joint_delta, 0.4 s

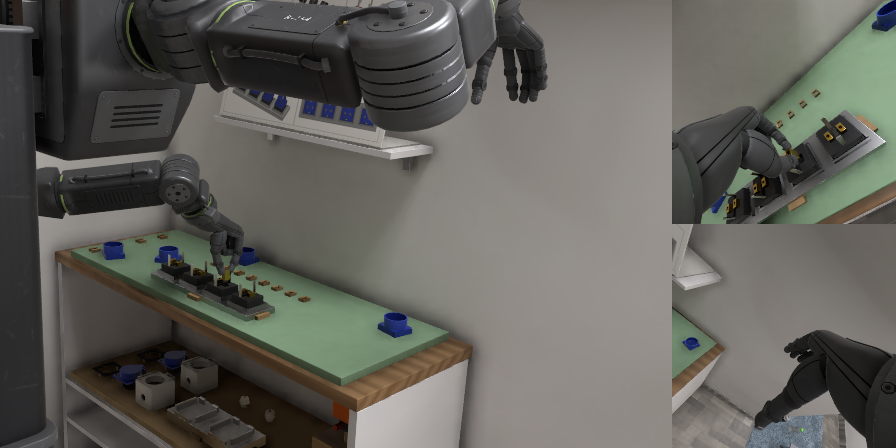R joints -61 82 87 125 85 -81 26, 400 -405 455, 0 0 -100, 100 0 0, 81, tips 13 -10 103, 18 89 104, 3 90 105, -11 90 102, -24 88 86. L joints -2 26 -38 119 -9 -74 48, 396 119 81, 2 1 -100, -100 -3 -2, 2, tips 13 -28 104, 14 -50 105, 6 -37 58, -8 -35 51, -18 -33 47. Torso joints 918. Base. Camera -501 -945 550, 72 64 -26, 68 -73 6

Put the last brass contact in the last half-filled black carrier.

L500499500497499503501498t500497499i500503499m500500500r500500500l500500500 B500500500
